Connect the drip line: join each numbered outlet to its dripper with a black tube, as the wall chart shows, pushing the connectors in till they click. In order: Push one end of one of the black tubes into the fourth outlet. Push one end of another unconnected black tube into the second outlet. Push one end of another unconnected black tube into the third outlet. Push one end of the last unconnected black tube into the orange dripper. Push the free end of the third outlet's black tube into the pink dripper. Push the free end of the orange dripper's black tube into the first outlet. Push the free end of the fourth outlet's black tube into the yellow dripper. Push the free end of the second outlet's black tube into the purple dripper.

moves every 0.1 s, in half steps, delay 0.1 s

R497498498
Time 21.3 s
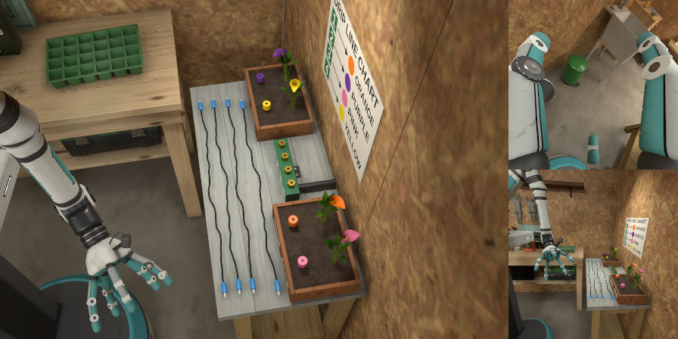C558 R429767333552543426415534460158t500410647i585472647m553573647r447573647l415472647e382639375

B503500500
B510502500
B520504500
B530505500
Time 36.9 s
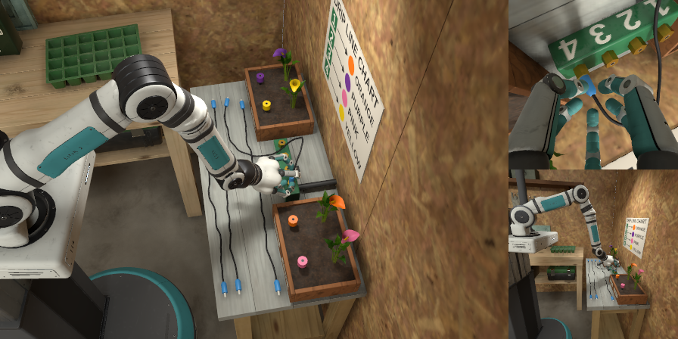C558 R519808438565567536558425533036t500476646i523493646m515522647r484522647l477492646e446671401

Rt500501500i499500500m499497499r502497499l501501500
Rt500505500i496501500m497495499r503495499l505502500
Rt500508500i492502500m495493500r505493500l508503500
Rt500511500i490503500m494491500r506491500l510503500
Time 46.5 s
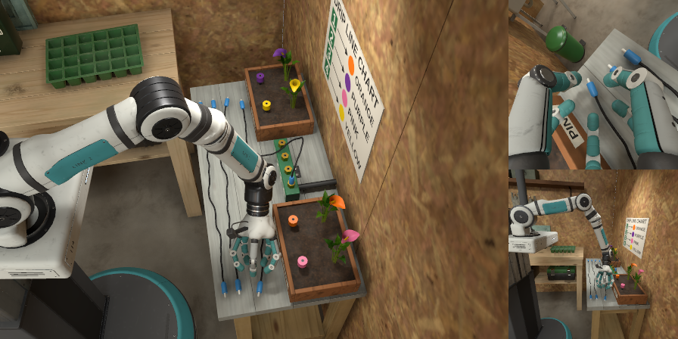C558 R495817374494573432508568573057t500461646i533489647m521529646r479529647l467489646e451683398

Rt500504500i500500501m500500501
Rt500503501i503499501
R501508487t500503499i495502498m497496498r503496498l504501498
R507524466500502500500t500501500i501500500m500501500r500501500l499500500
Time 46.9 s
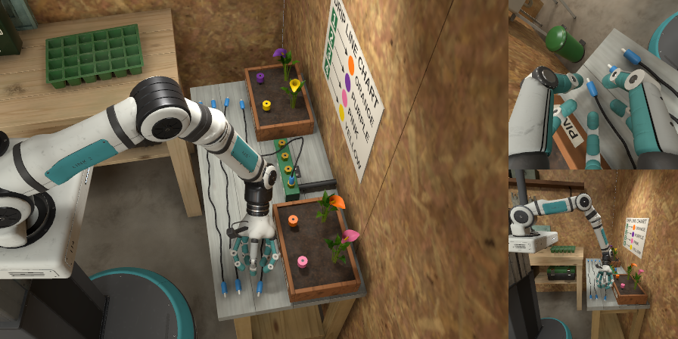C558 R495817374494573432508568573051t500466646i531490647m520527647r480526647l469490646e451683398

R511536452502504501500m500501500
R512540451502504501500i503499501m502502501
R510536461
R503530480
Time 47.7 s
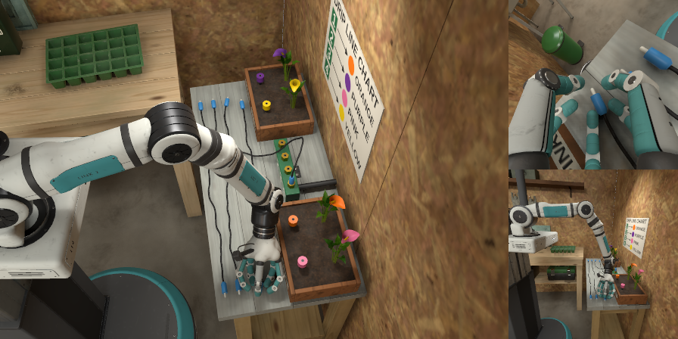C558 R498829364491573433509568573042t500470646i528491647m517522646r483522646l472491646e456693392

R498506496t500511501i489504500m493492501r507492501l511503500
R497506498t500511501i488504500m500502501r500502501l512504500
R498506499t500508500i494502500m501505500r499505500l505502500
R497506498i494502500l505502500
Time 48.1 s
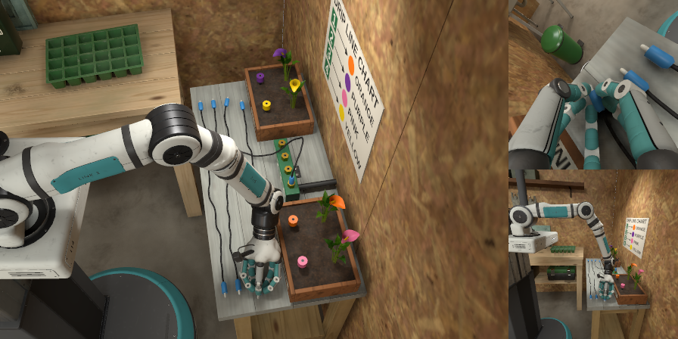C558 R498831364491573433509568573022t500483647i516495647m514514646r486514646l484495647e456695392

R497508498t500502498i497501498m496500500r504500500l503501498
R498508499t500505497i492502495m492495498r508495498l508502495
R497508498t500509495i487504491m489491495r511491495l513504492
Rt500511494i485505490m486489492r513489492l515505491
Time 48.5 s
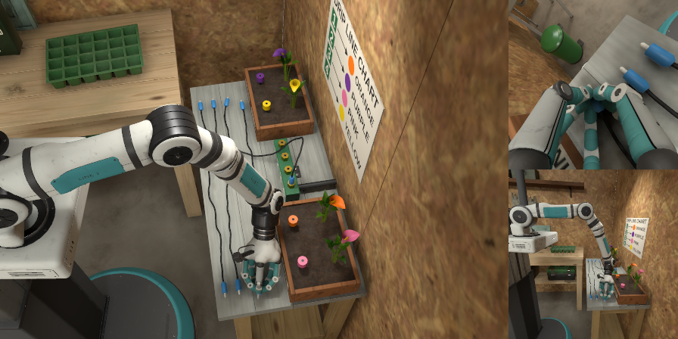C558 R498831364491574433509568573016t500488645i510497645m514511645r487511645l489497645e456696392

Rm487491492l513504492
hold
Rt500508495
R498496496
R498480496
R499454506505504496500t500506496i488504492m489493493r512493493l510503493
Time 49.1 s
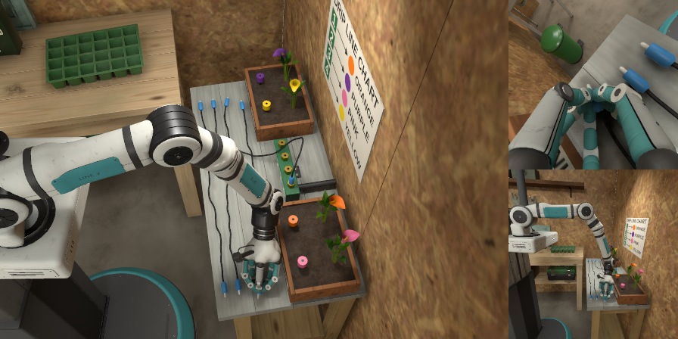C558 R498831364491574433509568573012t500490644i509497644m513509644r487509644l491497644e456696392

R499426525517510487500t500502498i494502496m492498497r508497496l505501497
R498420546529514480500t500500499i497501498m494500499r507500498l502500499
R497430562538518477500
R500444575543522473500t500502500i496501498m493499498r508498498
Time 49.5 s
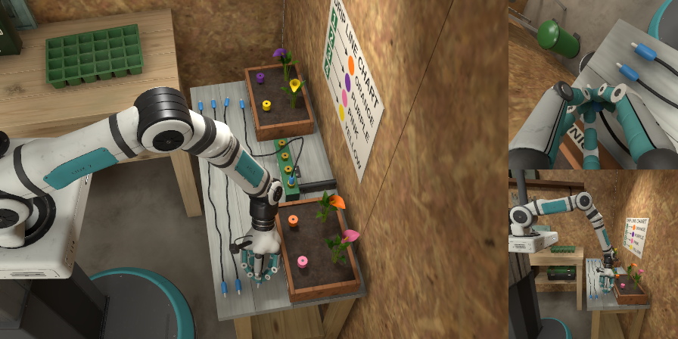C558 R498819369494581442519558579014t500489644i510497644m513510645r486510645l491497644e453679391

R503452586546522472500t500503499i495501497m492497497r508497497l504501498
R502458598546520472500t500504499i493502497m491496496r509495496l505501497
R504464606546520472500t500504498i492502496m491495495r510494495l507501496
R505468609546520472500t500505497i491502495m490494494r511494494l508502495
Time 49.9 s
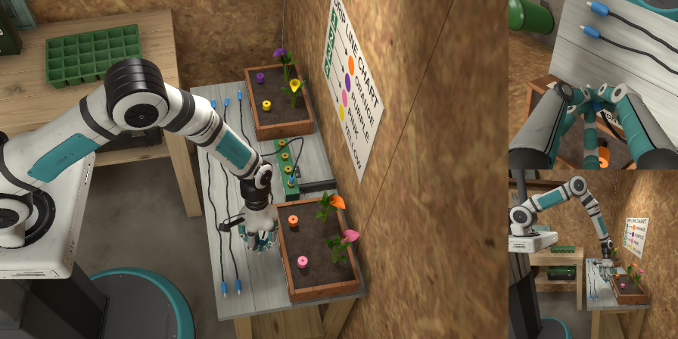C558 R498809389506596471540524588015t500489645i509498644m513511645r486511645l490498644e444661391

R507474610545520474500t500503498i494501496m492496496r509496496l505501497
R509478614544520475500t500502499i496500498m493498498r508498497l503500499
R511482615542520474500
R513488607538518477500
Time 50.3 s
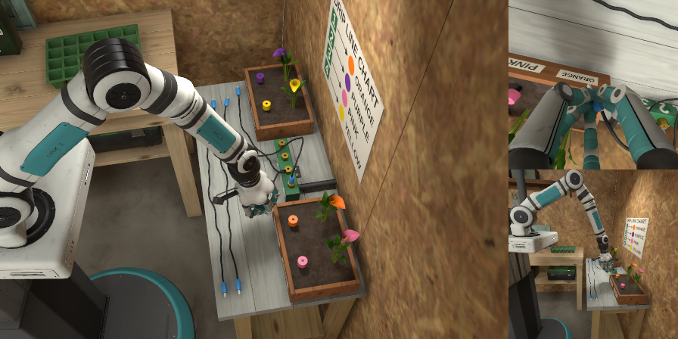C558 R500803414523597500555487583014t500489644i509498644m513511645r486511645l491498644e438654394

R511494596536514480500t500502499i496501498
R512496587533514481500
R511498585531516481500
R515498585529516480500
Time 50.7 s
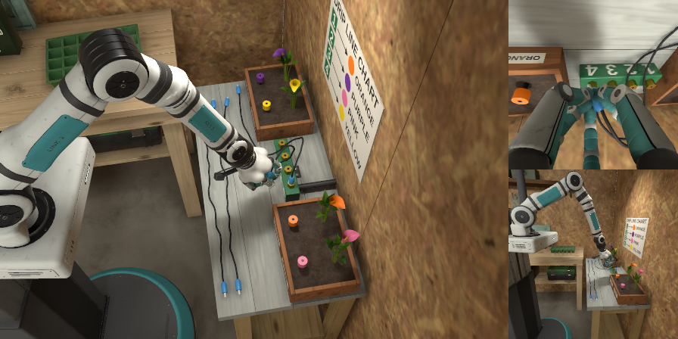C558 R504801436539590521560458568015t500489645i509498645m513511646r486511646l491498644e436655400

R522500586531516477500
R528506583534520476500
R537512573534522476500
R540516558531522477500i495501497r508497497
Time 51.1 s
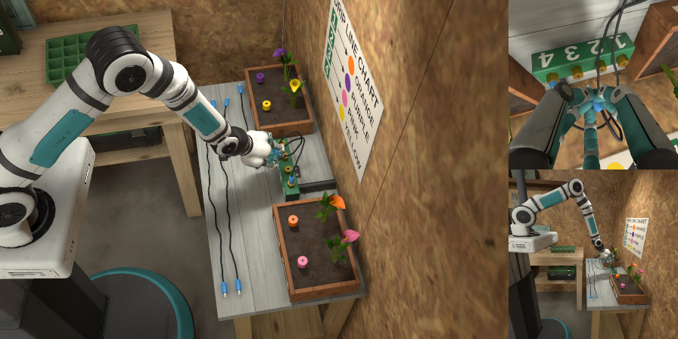C558 R510801455556576533559436548015t500489645i509498645m513511646r486511646l491498644e436662409

R523530531519514484500t500503498i494501496m492496496r509496496l504501497
R505538508t500504498i493501496m491495495r509495495l506501497
R497526498t500505497i492502495m490494494r510494494l507501496
R498508496t500502499i496500498m493498497r508497497l503500499
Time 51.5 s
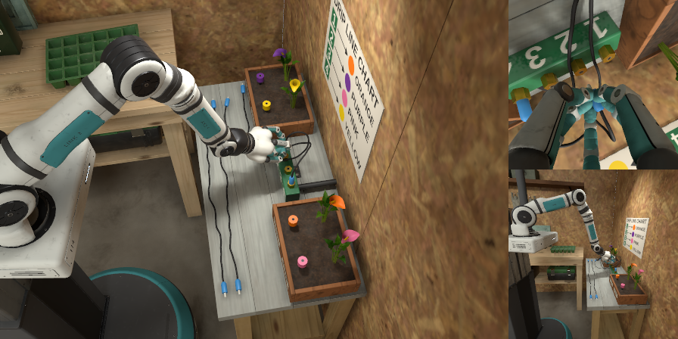C558 R515807463567564537556424532014t500489644i509498644m513511646r486511646l491498644e439674415

hold
hold
R496506500495500504500
R491514499490500505500
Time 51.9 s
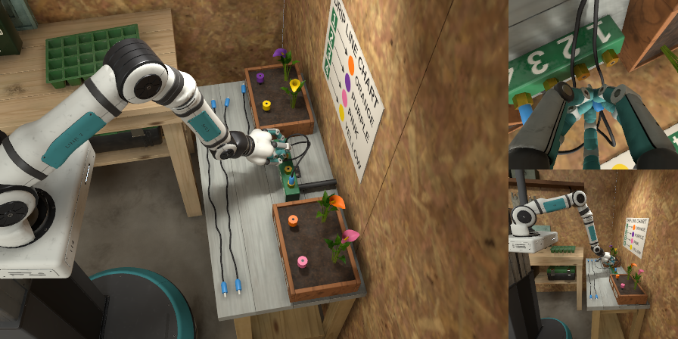C558 R515808463567564537556423532015t500489645i509498644m513511645r486511646l491498644e439675415

R494512499491500504500
R498508499
R503506499
R504506498
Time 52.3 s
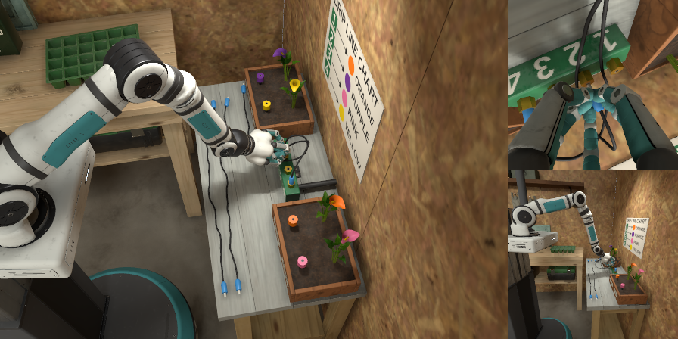C558 R515811463565568533558427536015t500489645i509498644m513511645r486511646l491498644e439676417

R501504498
R497504498m493497497l503500498
R495504497t500503498i495501497m492496496r509496496l504500497
R497502498t500504498i493501497m491495496r509495496l506501497
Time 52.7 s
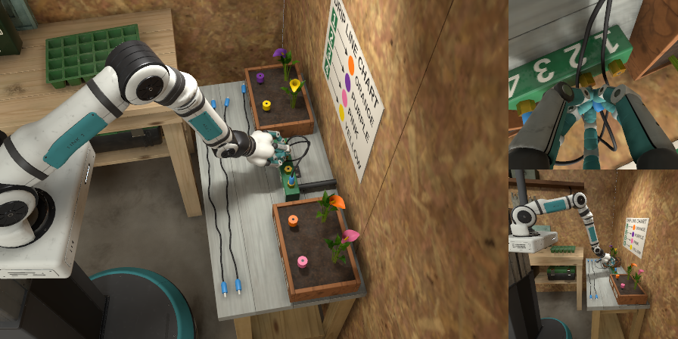C558 R515813463565568533558427536015t500489645i509498644m513511646r486511646l491498644e439677417

Rt500505498i492501496m491494495r510494495l507501497
Ri493501496l506501497
Rt500502499i497500498m493497497r508497497l502500499
R498504499i496500498l503500499
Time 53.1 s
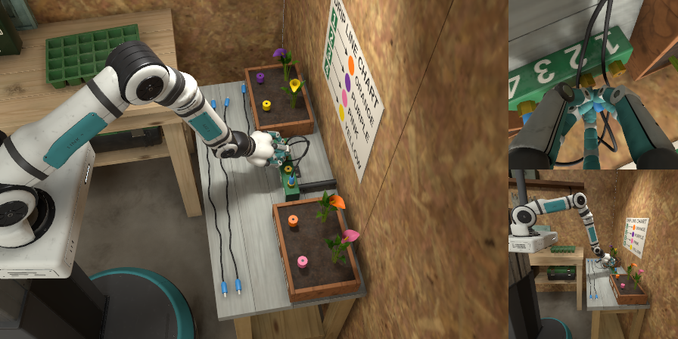C558 R515813463565568533558427536014t500490645i508499644m513511645r486511646l492498644e439678417

R498508499t500502499
R498510499
R497510498
R498512496
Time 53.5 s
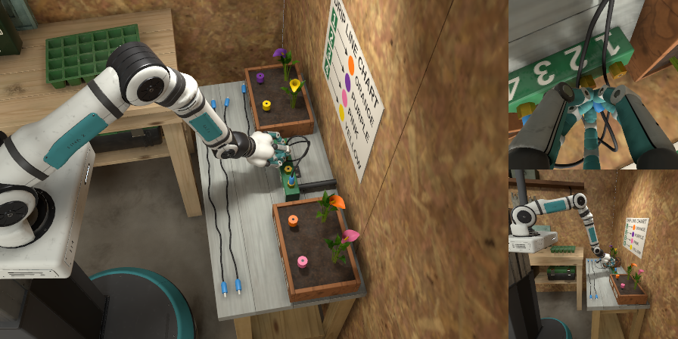C558 R515814463566568533558426536015t500489645i509499644m513512646r486512646l491499644e440679417

R499514497
R498514499
R497514498t500503499i495500498m493495497r509495496l504500498
R498514499t500503499i494500497m492494496l505500497
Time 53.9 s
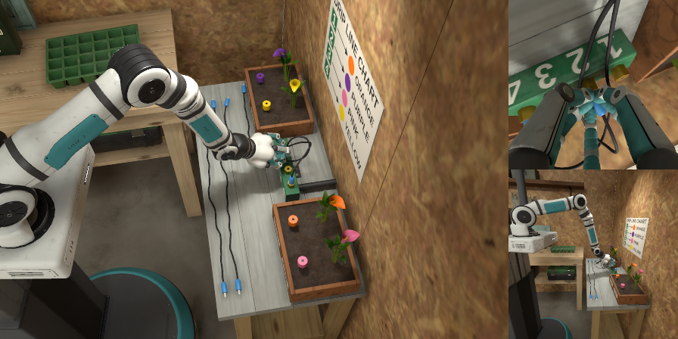C558 R515815463566567533557426536014t500491644i508499644m513512646r486512646l491499644e440680417

Rt500503498i493500496m491493495r510493494l506500496
Rt500503498i492500495m490492494r511492494l507499496
Rt500504498i491500495m490491493r511491493l508500495
Ri490500494m489490492r512490492l510500494
Rt500505497i488501493m489489492r513489491l511500494
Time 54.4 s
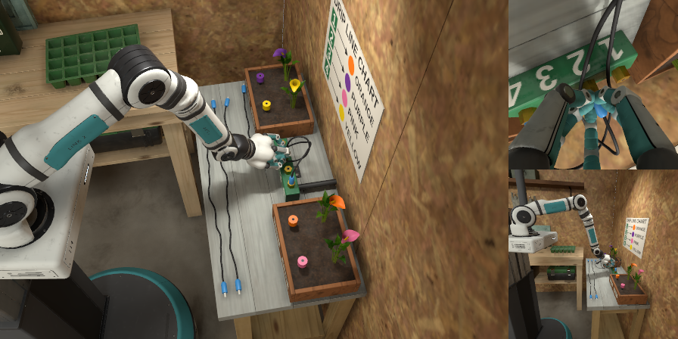C558 R515816463566567533557426535013t500492643i508500644m512512646r487512646l492500643e440681417

Rt500506496m488488491r513488490l512500493
R498508499t500503498i491500495m490491493r511490493l509500495
R498504499t500494501i501497499m495498497r506498497l499496499
R498500499503500502500t500486503i512493502m500505500r500506500l488493502
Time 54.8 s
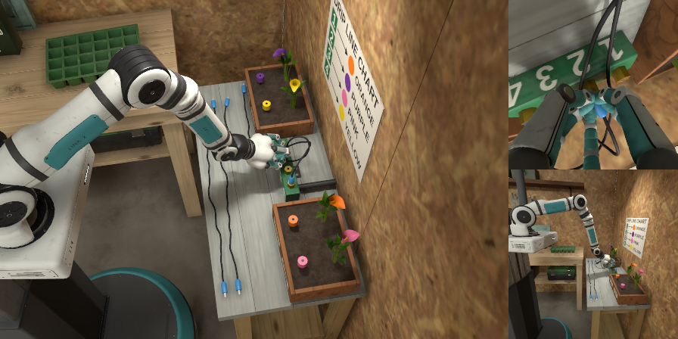C558 R515816463566567533557426536012t500493643i508500644m512512645r487511646l492500643e440681417

R499498497508500503500t500484503i515492503m502508501r498508501l485493503
R498482496508500503500t500484504m502509501r498509501
R497450498t500493502m502508502r499509502
R497448498m501506501r501507501
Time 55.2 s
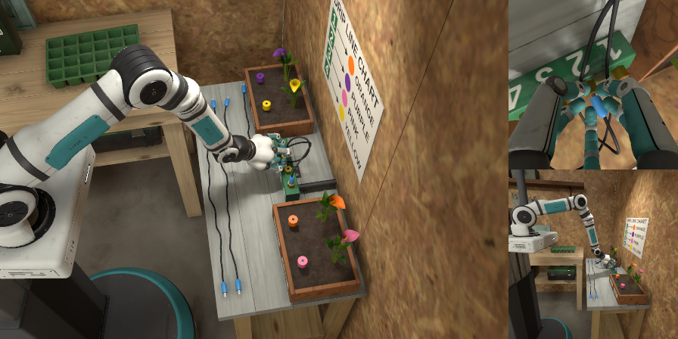C558 R515815463565567536559426533029t500478646i520493646m514517646r484516646l479494646e440679416

Ri501500500m500501500r501503500
Rm499499500r501499500
Rt500501500m500499500r500499500
Rt500505500i497501500m499497500r502496500l503501500
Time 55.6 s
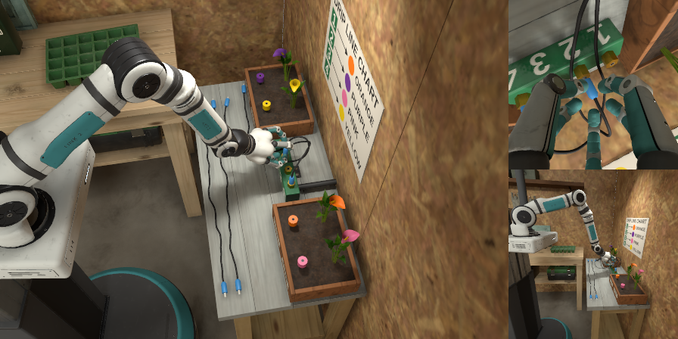C558 R515808463565567536559426532036t500475647i523492646m515522647r485522647l477493646e439674415

Rt500508500i493502500m497494500r504494500l507502500
R497496498t500511500i490503500m495492500r506492500l510503500
Rt500506500i489504500m493491500r506490500l511503500
Rt500506500i495502500m496495500r503495500l505501500
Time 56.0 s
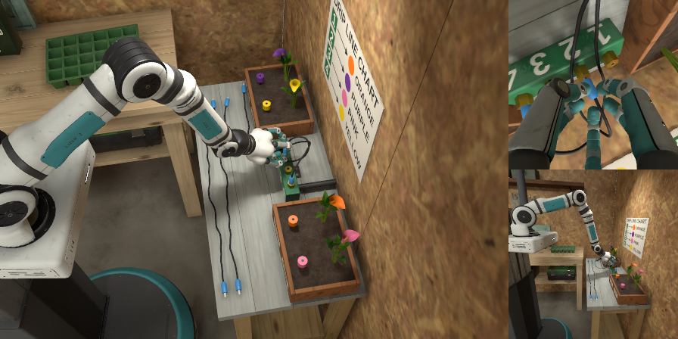C558 R515808463565567536559426532023t500483647i518494647m513517647r488517647l482494647e439674415

Rt500504499i495502499m496495499r504494499l505502499
Rt500504498i496501498m497496497r504495497l504501498
Rt500509495i488504493m492489493r509488492l512504493
R499502497t500501500i499500500m497497499r502497499l502500500
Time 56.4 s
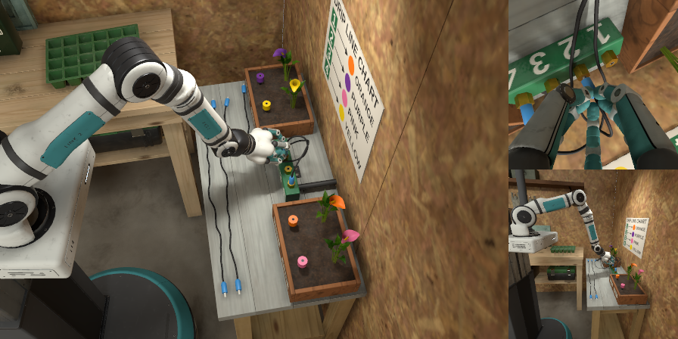C558 R515808463565567536559426532011t500488647i511497647m509512647r491512648l488497646e439674415

R499508497t500504498i494501497m495494496r505493496l506501497
R498514496t500509495i488503492m491489492r509488491l512503493
R497516498t500513492i482505488m488484487r513483487l517505488
R497518498t500510494i486504492m491487491r510486490l513504492
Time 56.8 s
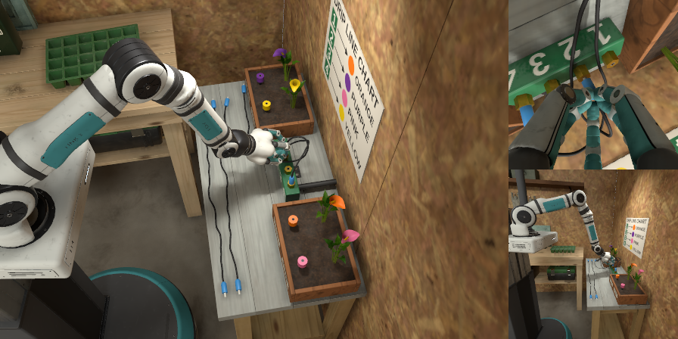C558 R515809463565566536558425532008t500490646i509498645m508510646r492510647l491497645e439675415

R495522497t500505498i493501497m494492496r506492495l507501497
R496524495t500503499i495500498m496494497r505493496l505500498
R494526494i495500497
R495526497t500498501i501498502m499497500r501497500l499498502
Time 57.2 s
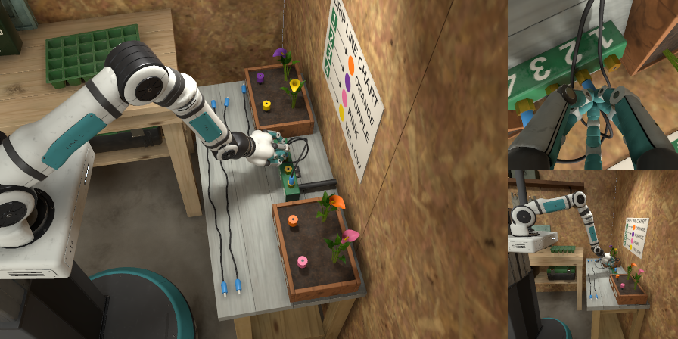C558 R515811463566566537558425532008t500491646i509499645m507512647r493511647l491499645e440677416

Ri501498501m499495499r501495499l499498501
Rm498494499
R499520497m498492498r503492497
Rm498491498r504491497
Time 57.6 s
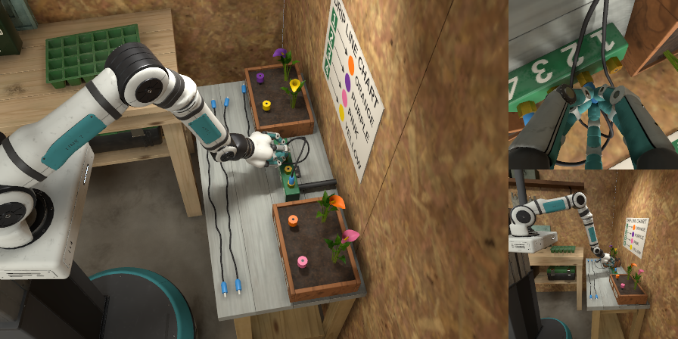C558 R515812463566565537557424531013t500488647i511498647m507514648r491514649l489498647e440678416

R499518497t500498499i502498500m500492497r503492496l498498500
R499510497t500495500i505497500m502495497r501495496l495497500
R498502496t500492499i508496500m505499496r498498495l492497500
R496500495t500490500i511496500m508503497r496503496l490496500
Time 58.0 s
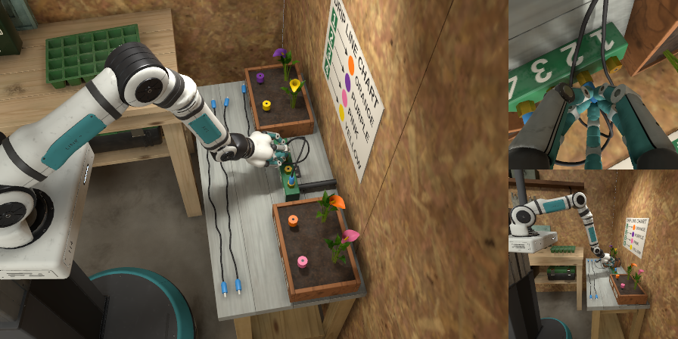C558 R515811463566565537557424531014t500486647i512496646m508513648r491513648l488496647e440677416

R483492489t500489500i512496500m509509497r493508497l489496500
R451474472t500488500i512496500m509513500r491513500l488496500
R425458465502502501500t500489500i511497500m506513502r492513502l489497500
R420440485505508510500r495509503
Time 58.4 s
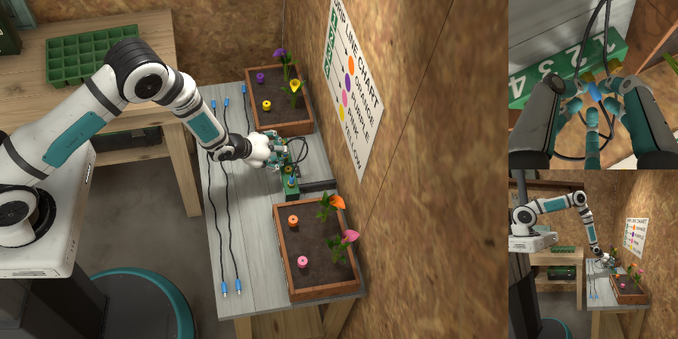C558 R510810460565567536559426532034t500474647i524492646m517518644r485518644l476492646e438673415

R427430516511518521500
R435434537517528529500r500502501
R439448549521536534500
R445462558523538535500
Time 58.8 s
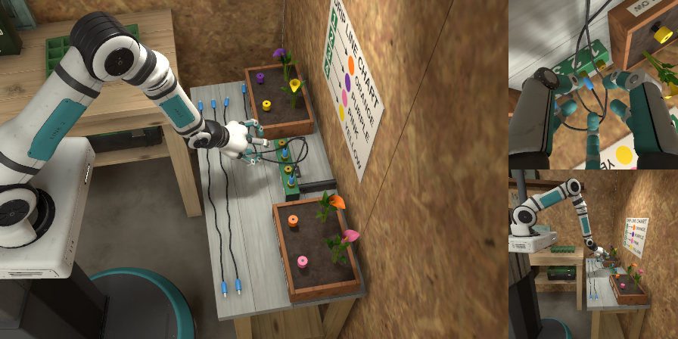C558 R494797462560573534571433519051t500466647i531490646m520527646r480527647l469490646e427657415

R448472564524536536500
R453480567526536537500
R458486568526534537500
R460494567526534537500
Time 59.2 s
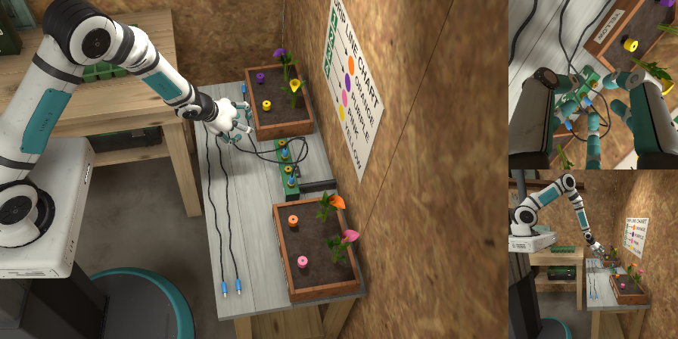C558 R483791475548582532588454486051t500466647i532490646m520527646r481527647l469490646e419651418

R464502569525534539500
R463512578526538545500
R462520584529542551500
R466522580529540551500
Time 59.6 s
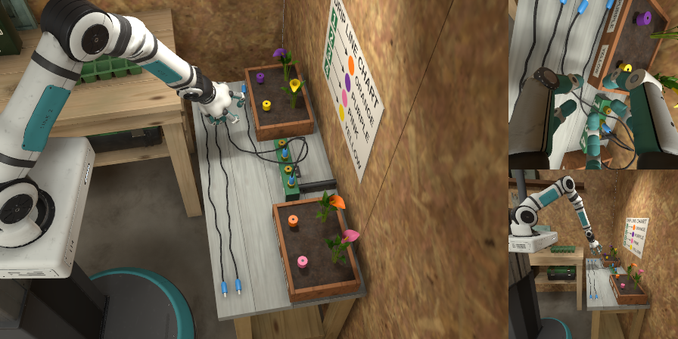C558 R474792491532587538588487455051t500466647i532490646m520527646r481527647l469490646e417654422

R473522566525532544500
R479526553521528539500
R482530548519528538500
R484536542519528538500
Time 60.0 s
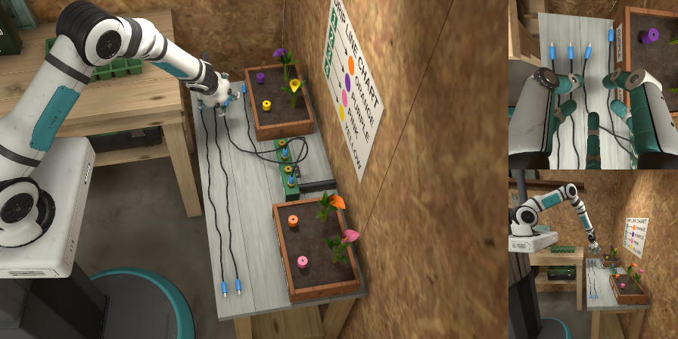C558 R467798507513587547571525434051t500466647i532490646m520527646r481527647l469490646e420663428

R486540538518528539500
R487542532518528539500
R488544528516526538500
R489550521516526538500
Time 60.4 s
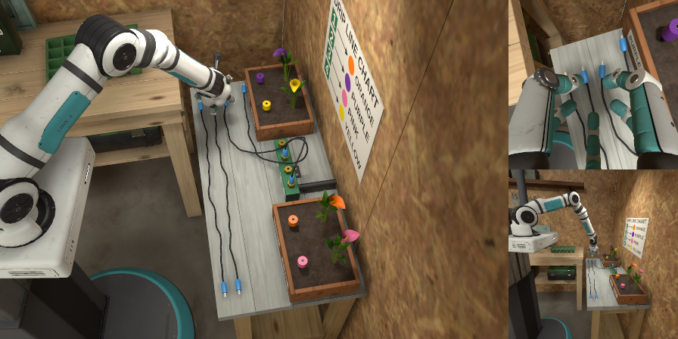C558 R464807517499582557544552427051t500466647i532490646m520527646r481527647l469490646e424675431

R490552515516528538500
R493542507513522529500
R497520501508510514500
hold
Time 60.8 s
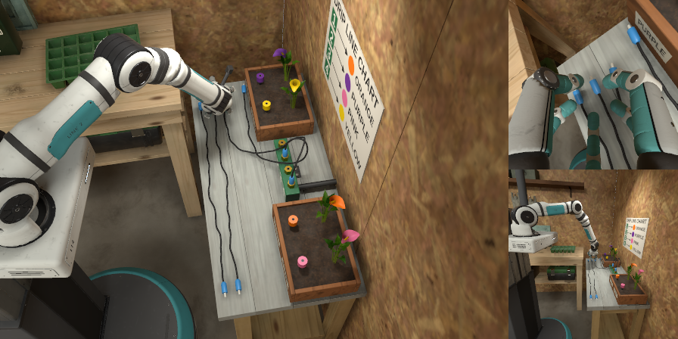C558 R462817521489574566514567427051t500466647i532490646m520527646r481527647l469490646e428688433

hold
hold
R492514516
R485532535500502500500
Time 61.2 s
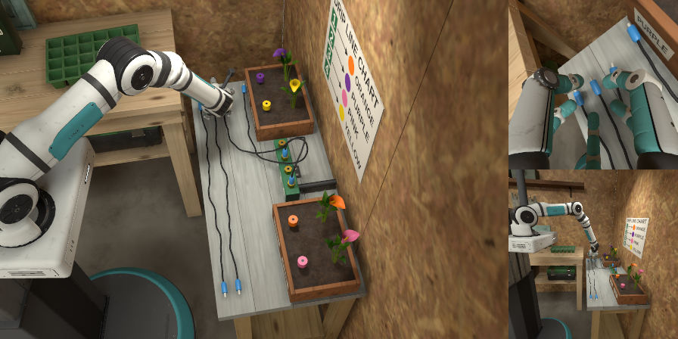C558 R462817521488573567512568428051t500466647i532490646m520527646r481527647l469490646e429689433

R481542542
R483538539
R488532523
R496524507t500502500i499500500m499499500r501498500l501500500
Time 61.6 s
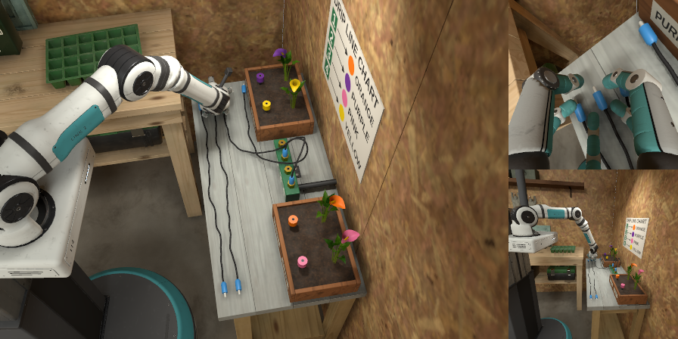C558 R459826530489573567512568428051t500466647i532490646m520527646r481527647l469490646e426700437

R499514497t500505500i496501500m497496500r503496500l505501500
R498508496t500508500i492502500m495494500r505494500l508502500
R497508498t500510500i490503500m494493501r506492500l510503500
R496508500t500511500i489503500m493492500r507491500l511504500
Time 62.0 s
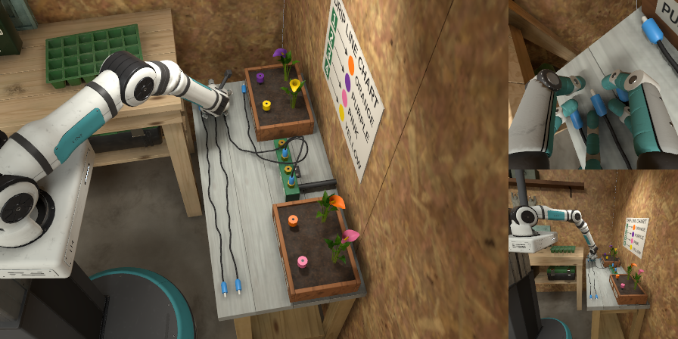C558 R459829530489573567512568428042t500471647i529491646m518522646r483523646l472491647e426704437

R496508500t500512500i489504500m492492500r507491500l511504500
R496508500t500511500i489504500m499503500r500502500l511504500
R497506498t500504498i494502497m494497497r505496497l506502497
R497506498t500508496i488504494m488491494r511490494l512504494
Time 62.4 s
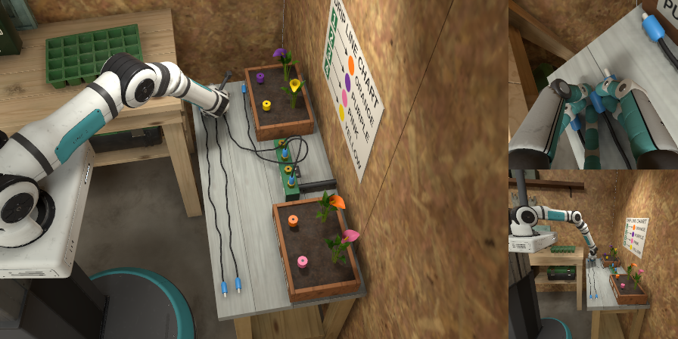C558 R459831531489573567512568428020t500484647i517495647m514513647r486514647l484495647e426705438

R497510498t500511493i484505489m484485490r515484490l516505489
R496508500m484487491r515485490
Rr515488490
Ri489504493
